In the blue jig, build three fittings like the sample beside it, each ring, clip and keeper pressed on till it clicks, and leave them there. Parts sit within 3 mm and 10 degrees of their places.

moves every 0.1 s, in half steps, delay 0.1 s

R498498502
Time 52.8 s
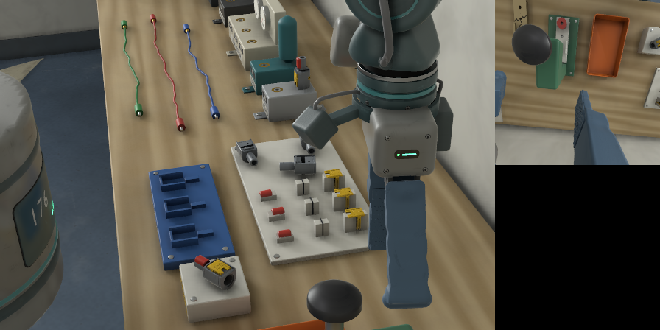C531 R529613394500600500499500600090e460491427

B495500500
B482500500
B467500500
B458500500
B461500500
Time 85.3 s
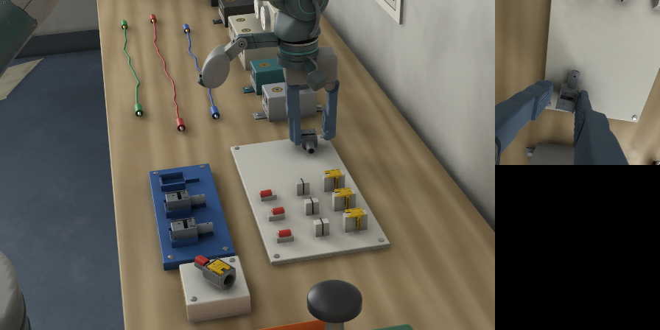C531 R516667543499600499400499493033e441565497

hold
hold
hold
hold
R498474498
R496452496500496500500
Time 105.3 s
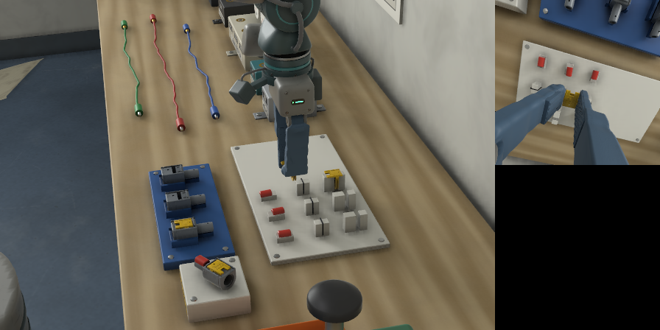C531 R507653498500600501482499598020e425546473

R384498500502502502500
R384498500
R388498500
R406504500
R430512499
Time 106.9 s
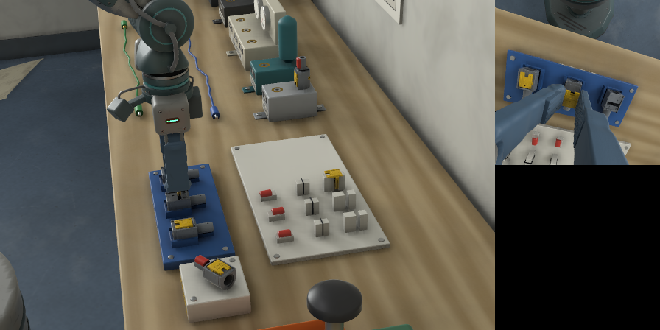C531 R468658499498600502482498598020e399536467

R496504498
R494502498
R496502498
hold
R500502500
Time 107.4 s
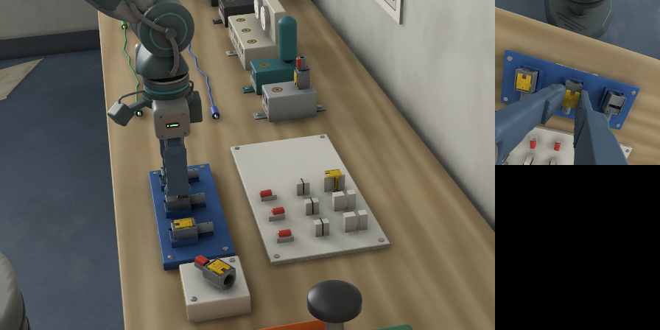C531 R468660499498600502482498598020e400536468

hold
hold
hold
R498502498
R498506498500500500510
R498506498500500500507
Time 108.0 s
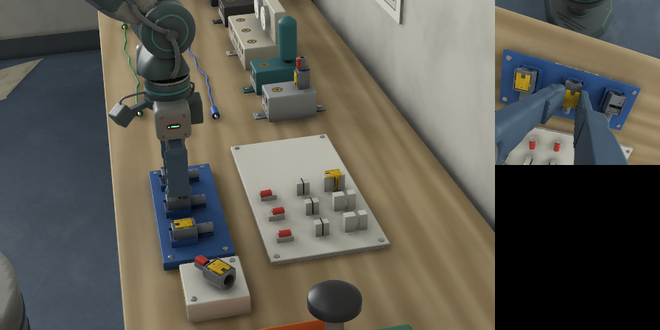C531 R468660499498600502482498598020e401536468

hold
hold
hold
R498494502
R500492500
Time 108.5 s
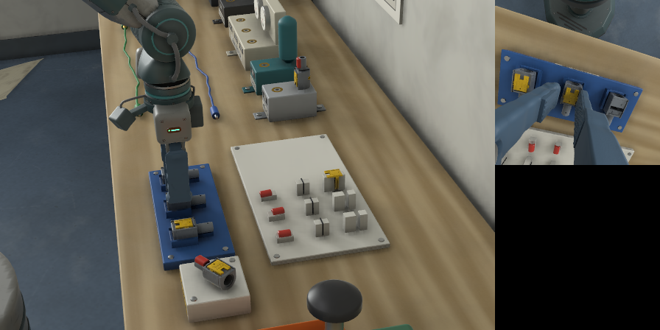C531 R468661499498600502482498598027e401536468

R502492488498500498500
R503494476496500498500
R500502480496500498500
R500508490
R500514498
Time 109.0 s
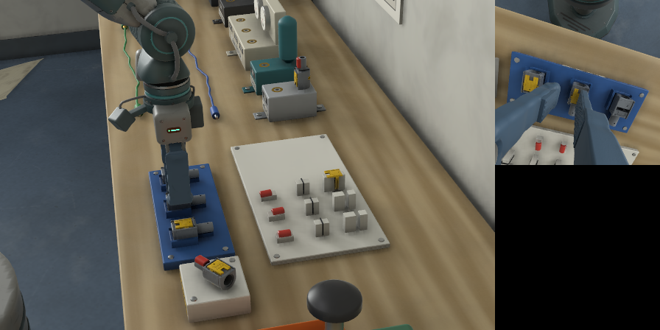C531 R468661496499600500482500598027e400536468

R498516500
R498522498
R498528498
hold
hold
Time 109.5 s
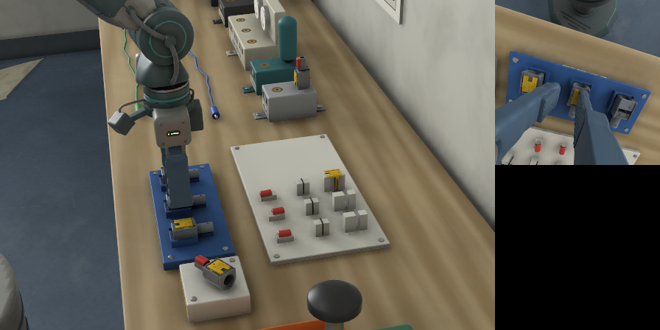C531 R468662496500600500482500598027e401536468

R498512498
R498498498
R498488498
R504480500500500500504
R530474509
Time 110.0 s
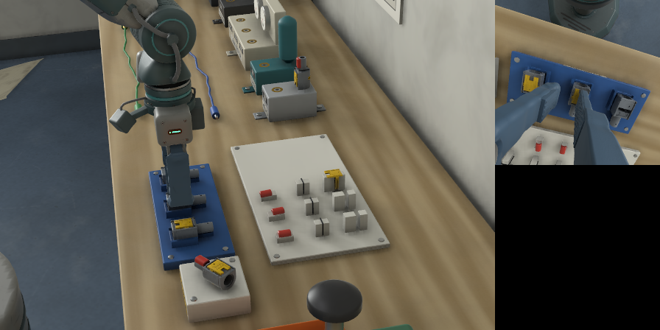C531 R469660496499600500482500598027e401536468

R560474517
R587484526
R597492528
R603498530
R603498530
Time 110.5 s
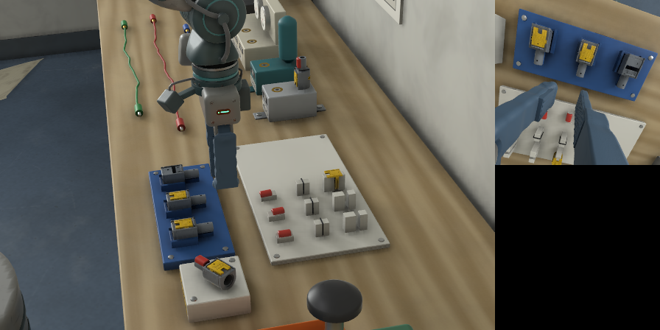C531 R488657501499600500482500598031e411540472

R603498530
R603498528
R603500528
R599500528
R584504524
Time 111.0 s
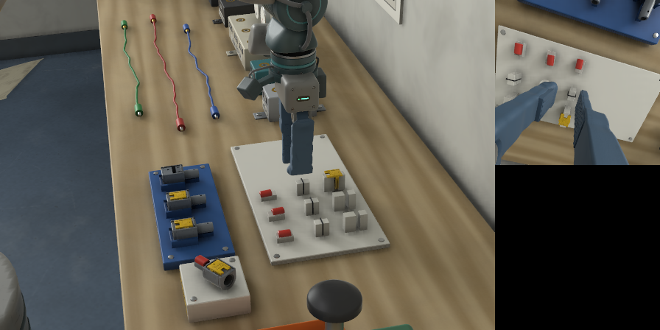C531 R514657509498600500482500598031e432551478

R564506517
R538510509
R520510504
hold
R500500500
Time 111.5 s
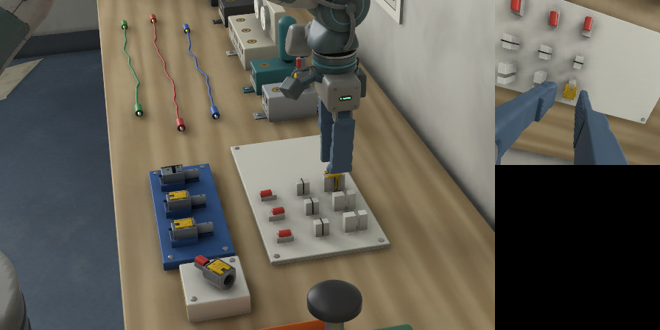C531 R527660512499600500482500598031e443561482

hold
hold
hold
R498506498
R498514498500502500500
R498524496
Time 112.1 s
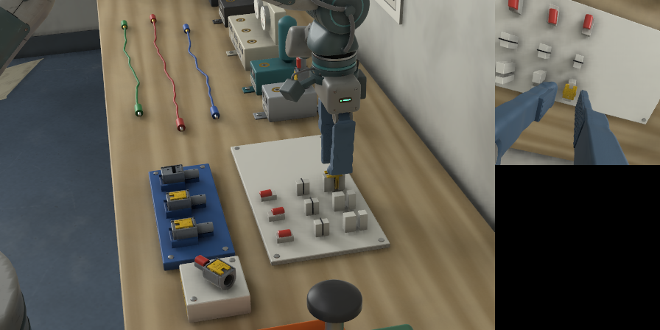C531 R527661513499600500482500598031e444561482

R498524496
R496518496
R498510496
R498502496
hold
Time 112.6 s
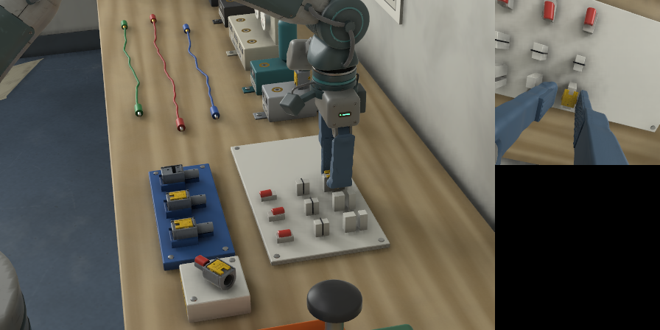C531 R527666512499600500483500598031e445563483

hold
R498496498500500498469
hold
hold
hold
hold
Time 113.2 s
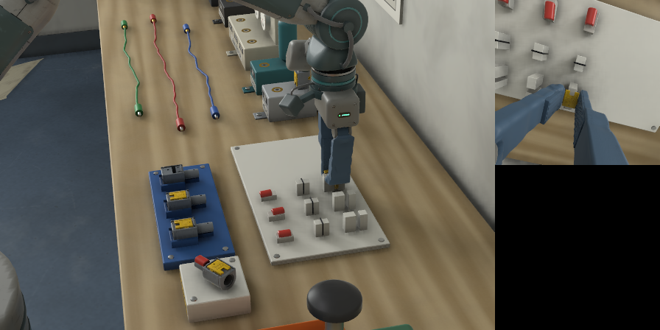C531 R527666512500600500483500598020e445562482

hold
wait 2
R498486498
R498472498
R498458498
R494450500
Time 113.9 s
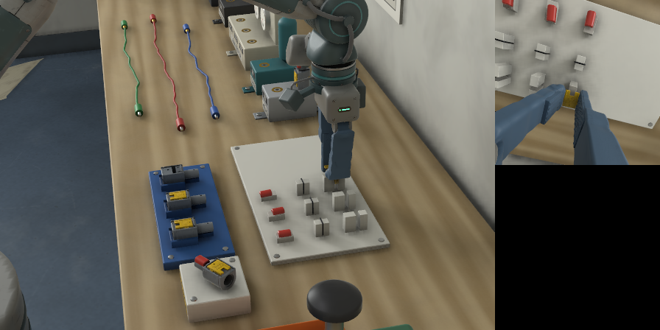C531 R527663512500600500483500598020e444562482

R468448501
R436454505
R406470506
R392484508
R384496508502500502500
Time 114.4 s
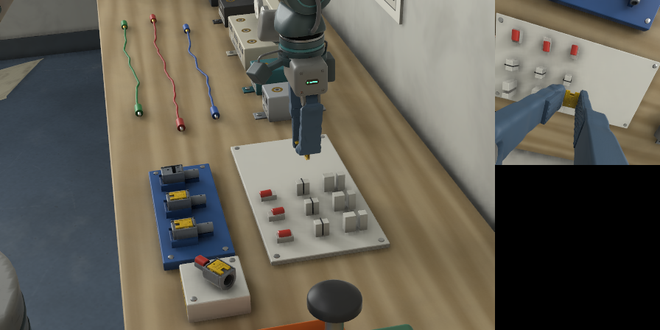C531 R513653513500600500483500598020e433553480

R384496508
R382496507
R382496509502500502500
R382498509
R388500508
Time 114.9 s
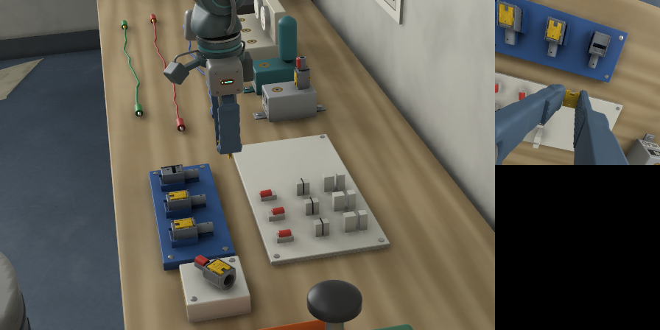C531 R484653516500600501483499598020e413541477

R406504506
R428510504
R458516503
R478516502
R492510500
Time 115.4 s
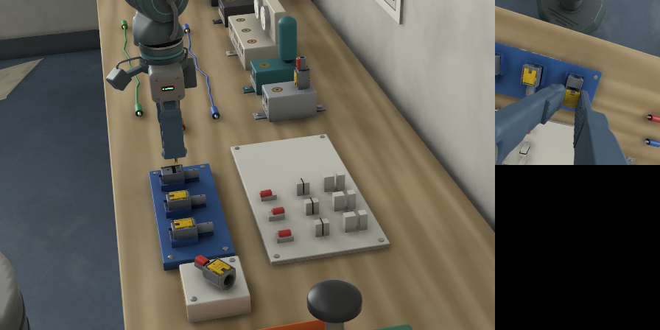C531 R465656517500600501483499599020e400537473

R496502498502500500500
hold
hold
hold
R500504498
R498510500500502500500
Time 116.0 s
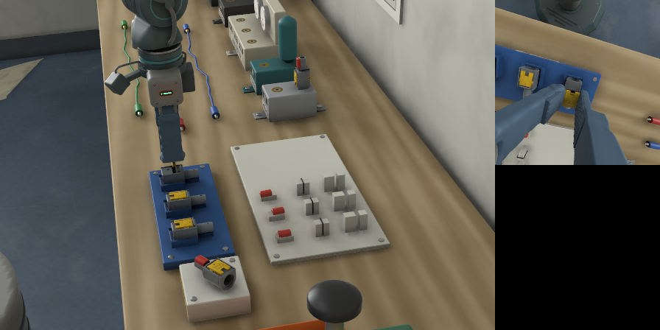C531 R465656517499600502483498598020e400537473

R498512500
R498508500
R496502498500500500500
R494500496
R496500498
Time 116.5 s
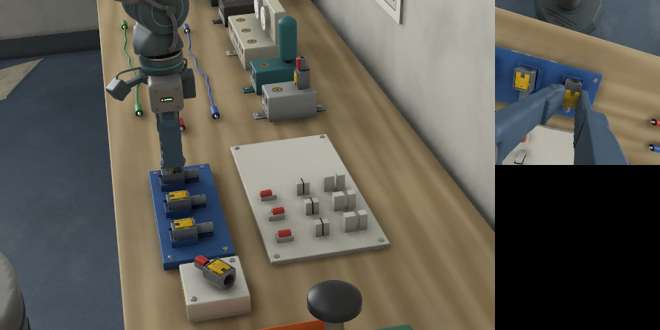C531 R464659518499600502484498599020e402537474

R500502498
hold
hold
hold
R498504498
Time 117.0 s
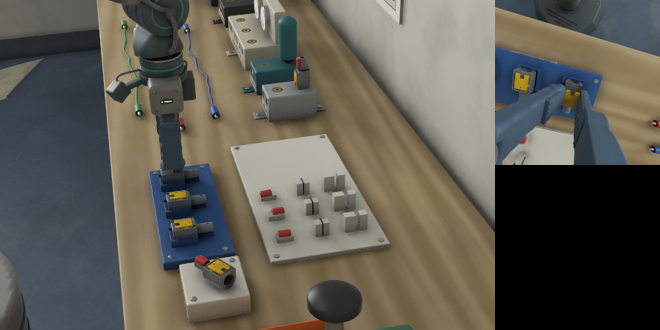C531 R464660517499600502484498599020e402537474

R500508500500500500510
R500506500500500500507
hold
hold
hold
